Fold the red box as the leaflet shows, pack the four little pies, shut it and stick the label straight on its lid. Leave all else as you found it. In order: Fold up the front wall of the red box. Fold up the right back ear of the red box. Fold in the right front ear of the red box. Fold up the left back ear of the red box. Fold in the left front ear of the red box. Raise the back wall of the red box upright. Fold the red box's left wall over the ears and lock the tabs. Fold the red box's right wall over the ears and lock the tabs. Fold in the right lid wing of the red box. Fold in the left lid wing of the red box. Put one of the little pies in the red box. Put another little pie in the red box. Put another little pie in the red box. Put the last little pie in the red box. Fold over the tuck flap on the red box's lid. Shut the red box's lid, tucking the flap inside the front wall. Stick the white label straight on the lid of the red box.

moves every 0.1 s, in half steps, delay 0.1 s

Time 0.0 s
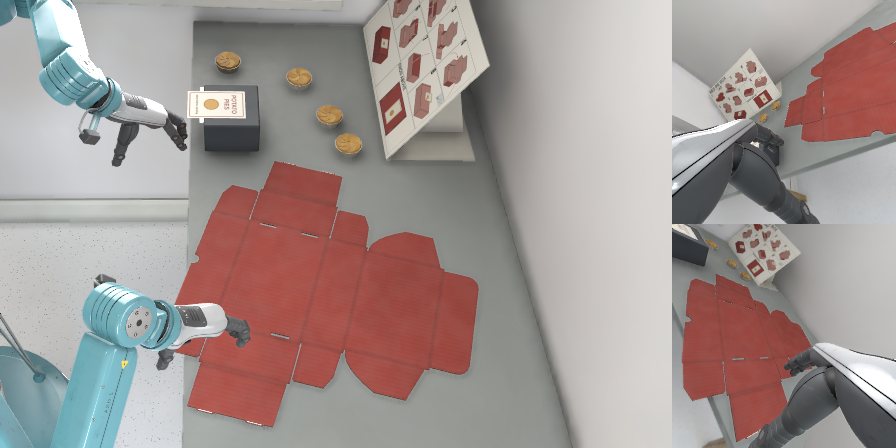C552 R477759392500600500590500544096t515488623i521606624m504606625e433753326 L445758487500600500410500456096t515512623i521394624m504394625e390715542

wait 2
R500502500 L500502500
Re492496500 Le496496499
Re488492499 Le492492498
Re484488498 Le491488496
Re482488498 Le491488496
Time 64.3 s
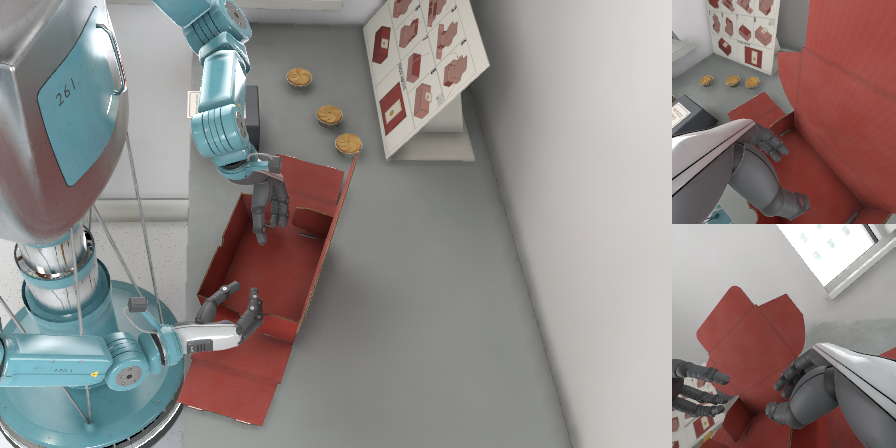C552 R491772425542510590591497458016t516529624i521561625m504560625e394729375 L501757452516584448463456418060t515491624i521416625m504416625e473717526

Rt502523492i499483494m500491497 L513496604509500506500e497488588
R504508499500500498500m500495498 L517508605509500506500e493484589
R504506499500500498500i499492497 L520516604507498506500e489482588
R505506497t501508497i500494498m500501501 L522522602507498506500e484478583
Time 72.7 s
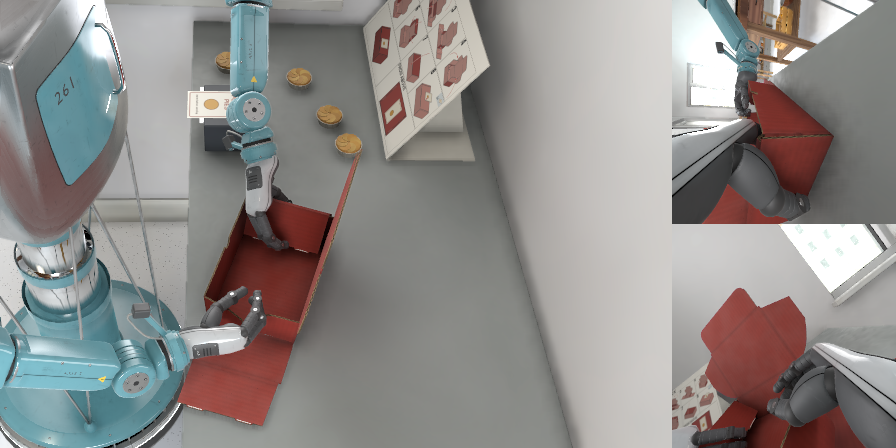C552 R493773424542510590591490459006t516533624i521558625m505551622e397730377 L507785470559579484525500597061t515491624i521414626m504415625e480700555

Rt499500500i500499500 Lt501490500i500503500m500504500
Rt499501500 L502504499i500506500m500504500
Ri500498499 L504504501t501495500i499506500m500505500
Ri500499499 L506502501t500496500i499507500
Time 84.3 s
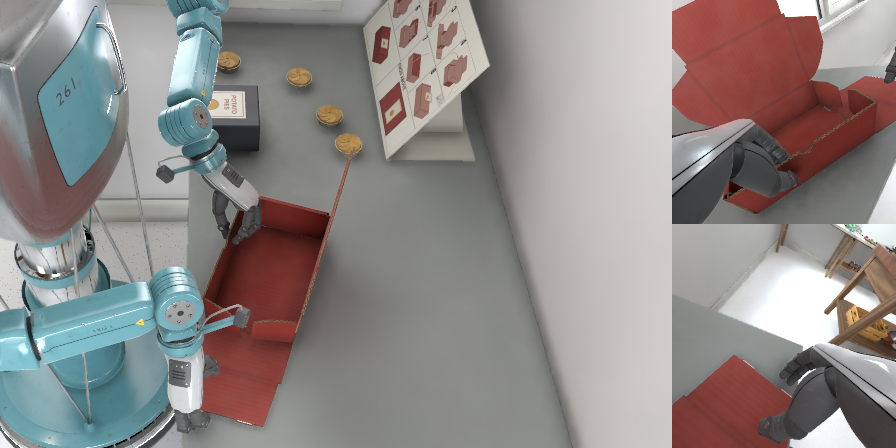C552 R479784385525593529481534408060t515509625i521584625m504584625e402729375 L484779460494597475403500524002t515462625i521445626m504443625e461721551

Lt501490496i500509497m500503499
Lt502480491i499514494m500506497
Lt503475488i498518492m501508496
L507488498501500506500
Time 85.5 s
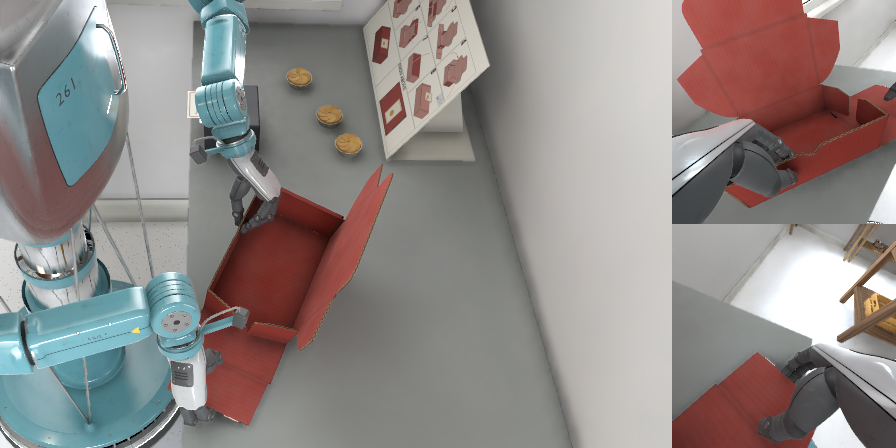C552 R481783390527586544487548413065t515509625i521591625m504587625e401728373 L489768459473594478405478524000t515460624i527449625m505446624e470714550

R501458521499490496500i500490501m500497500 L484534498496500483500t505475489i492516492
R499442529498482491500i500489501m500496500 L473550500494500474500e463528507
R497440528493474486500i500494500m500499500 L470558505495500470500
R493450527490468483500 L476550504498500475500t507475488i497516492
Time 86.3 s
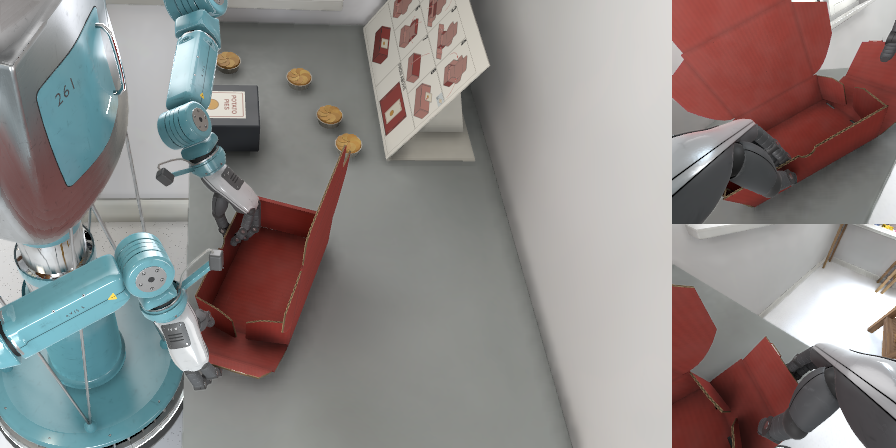C552 R479767399526586543524538410059t515509625i521582626m504584625e396725367 L484780459494596474403501524000t514461624i521449624m505447623e460721551

R496484517488468483500i500499499 L501518504
R496486517488468483500e484480473
R495486519487466485500i501498500
R498486518487466485500
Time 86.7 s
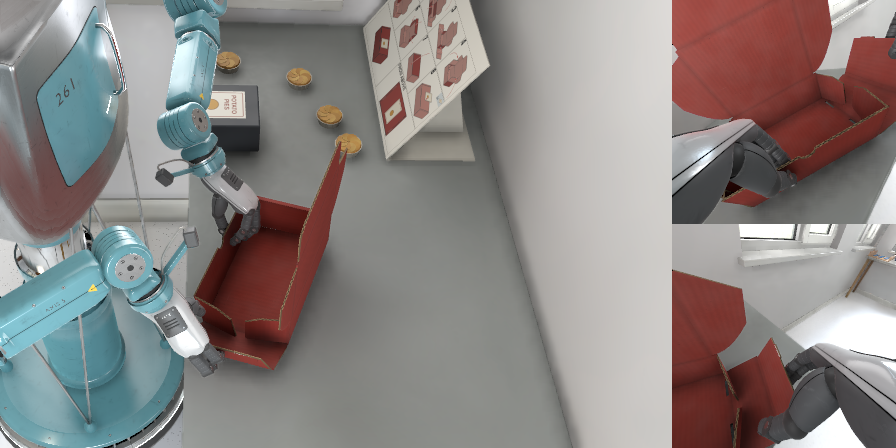C552 R478764402527587541548525416060t515509625i520584625m504584625e392721362 L484780459494596474403501524000t513461624i520450624m505448623e460721550

R498488518487466485500
R497490520487466485500
R497492520487466486500
R500492518487466486500
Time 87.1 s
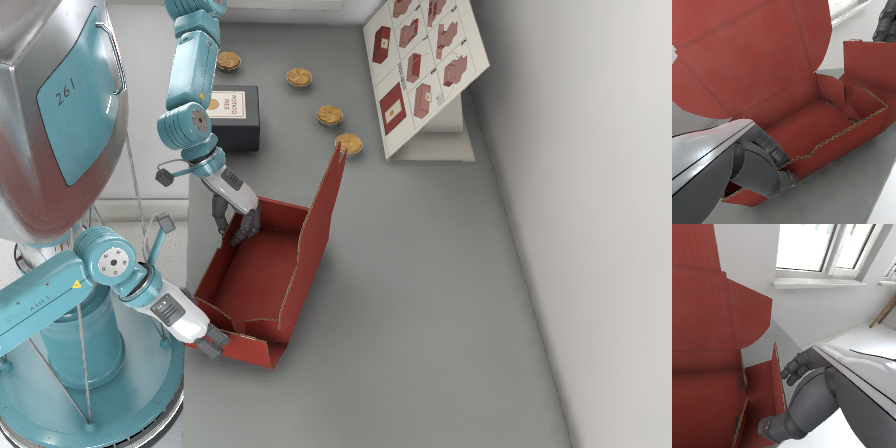C552 R477761406526588539569511429060t515509625i521584625m504584625e390718358 L484780459494596474403501524000t513461624i520450624m505448623e460722550

R500494518487466486500
R500496516487466486500i501498501
R500498518487466486500
R502498517487466486500i500501500
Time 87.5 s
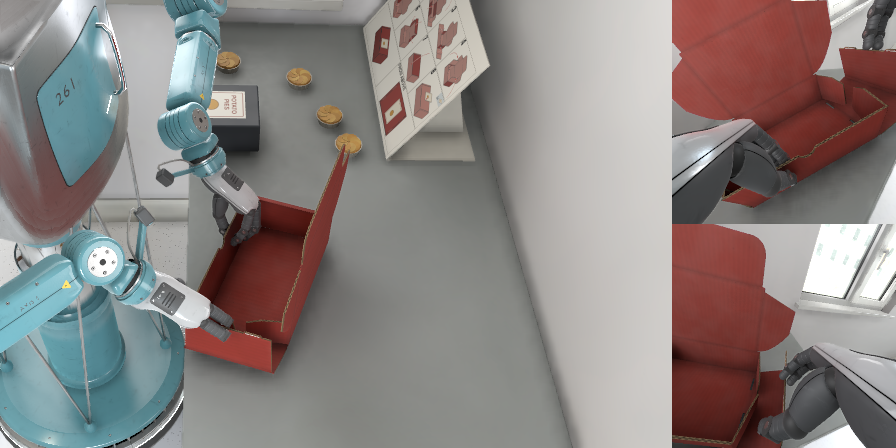C552 R477760410525589537585497448059t515509625i521582626m504585625e389714355 L484780459494596474403501524000t513461624i520450624m505448623e460721550

R504498517487464486500
R504498516486466488500i500502500m501499500
R504500516486466488500i500501500e515482481
R505500514484466488500e517480482
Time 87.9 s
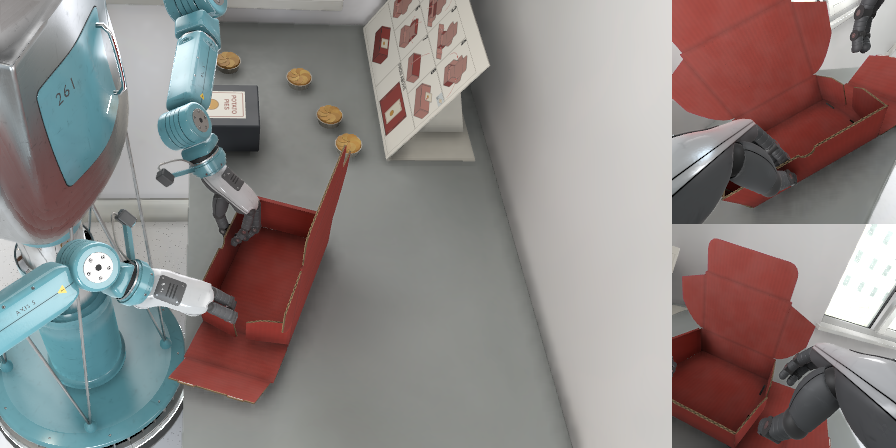C552 R477760413525591534595485471060t515509625i521584626m504584625e391711352 L484780459494596474403501524000t513461624i520450624m505447623e460722550

R507500512484466490500
R507500512484466490500
R505502512486466490500
R506502510485466492500
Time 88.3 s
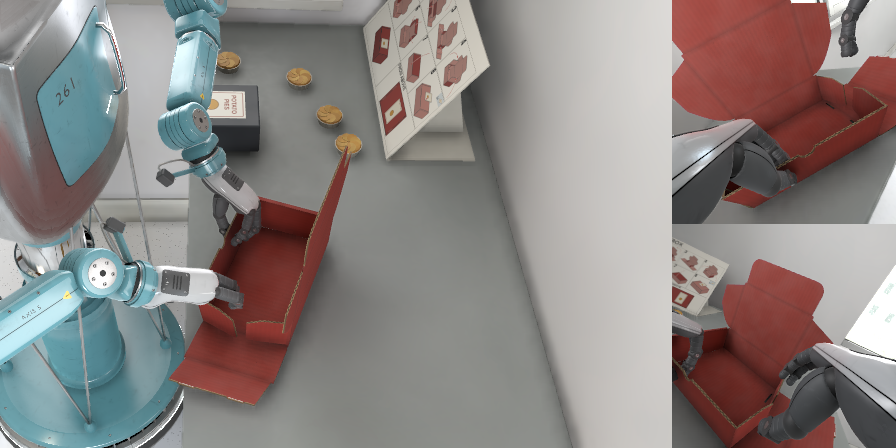C552 R478760416524592529597475498060t515509625i521584626m504584625e395708349 L484780459494596474403501524000t513461624i520450624m505447623e460721550

R506502508483466492500
R509502506483464492500
R509502506483464494500
R509502504483466494500
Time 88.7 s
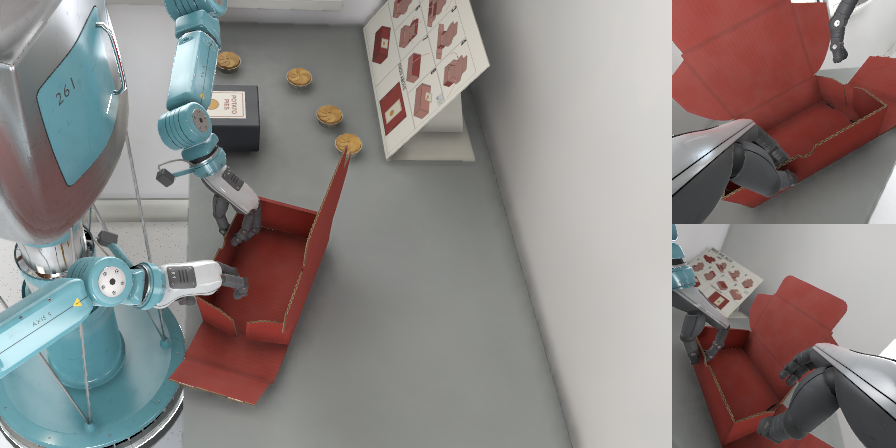C552 R480760417523594524592471525060t515509625i521584626m504584625e400704346 L484780459494596474403501524000t513461624i520450624m505447623e460721550

R509502506485466494500
R511502507485464494500
R513500507485464494500
R513502507487464495500
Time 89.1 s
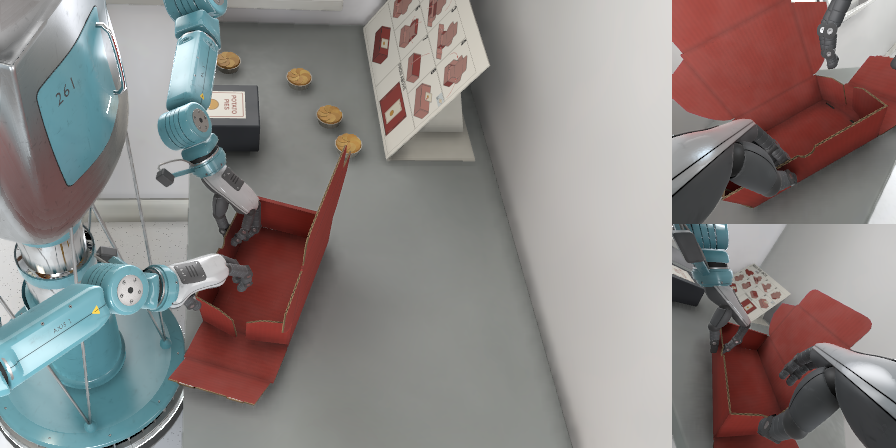C552 R481761418522596519581471551060t515509625i521584626m504584625e409698343 L484780459495596474403501524000t513461624i520450624m505447623e460721550

R515504508487464495500
R517508508486464497500
R517508508486464497500
R518510511489462495500
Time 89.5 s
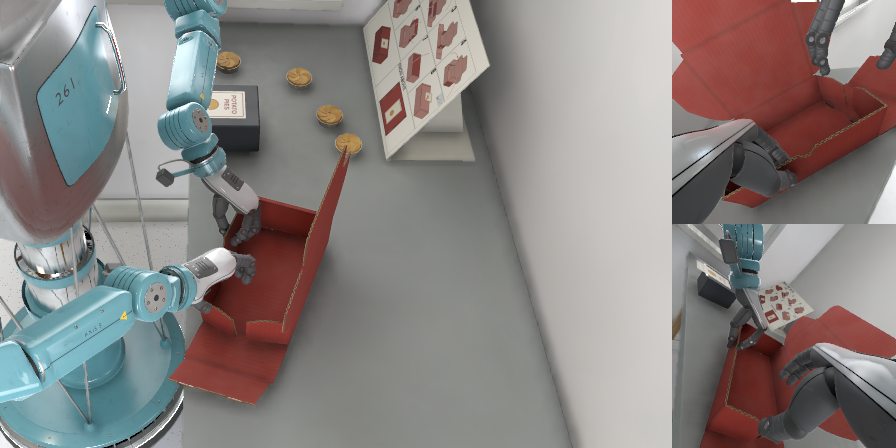C552 R484762420521597515564475573060t515509625i521584626m504584625e421691343 L484780459495596474403501524000t513461624i520450624m505447623e460721550

R520514511489462495500
R522520512489462495500
R522526512489464493500
R520534509488466489500
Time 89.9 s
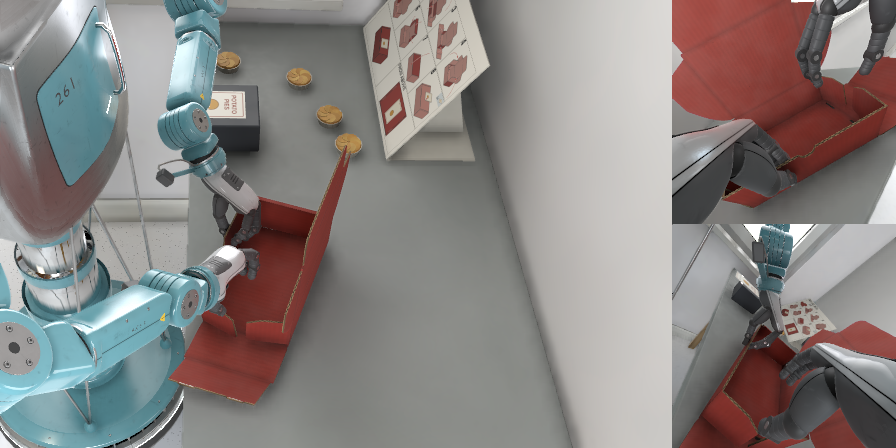C552 R487765422521597513544478587060t515509625i521584626m504584625e434682346 L484780459495596474403501524000t513461624i520450624m505447623e460721550

R520542511486472482500
R518544511481480477500
R512540511475492475500
R509536506474500473500e449588500
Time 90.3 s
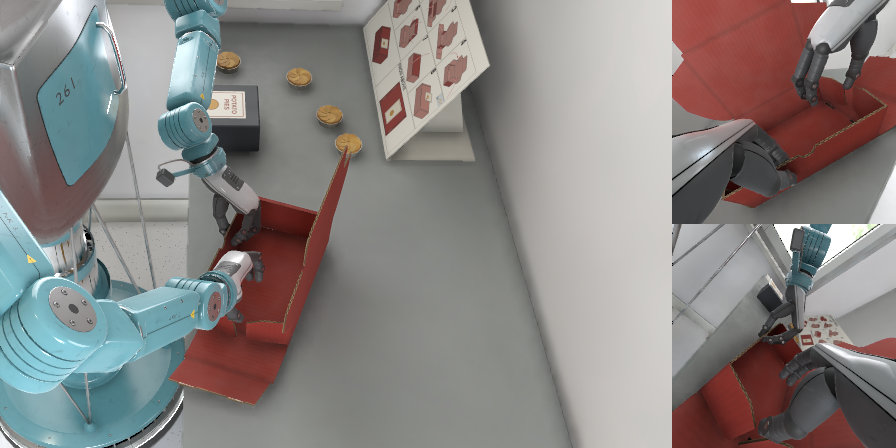C552 R493773424533594507521486597060t515509625i521584626m504584625e442687353 L484780459494596474403501524000t513461624i520449624m505447623e460721550

R506540501474506471500e439594506
R506546499479506468500e430598516
R503552497482506465500e418600525
R499544494487506470500
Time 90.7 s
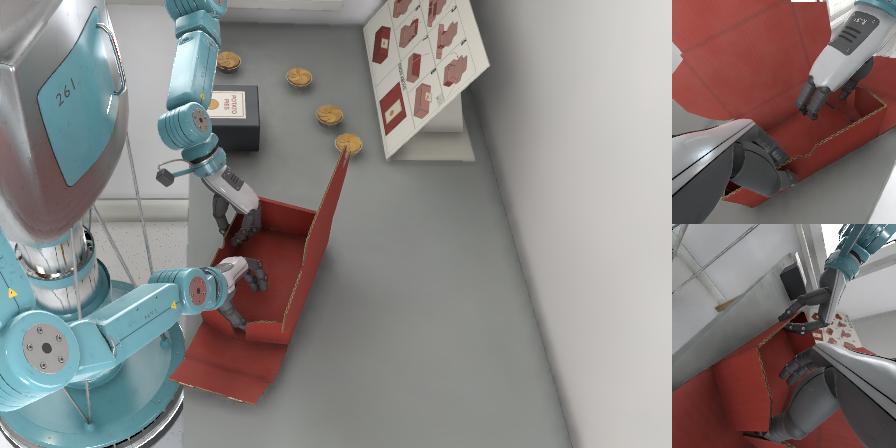C552 R494780425549587491522497597060t515509625i521584626m504584625e432701354 L484780459494596474403501524000t513461624i520449624m505447623e460722550

R499524496
hold
hold
hold
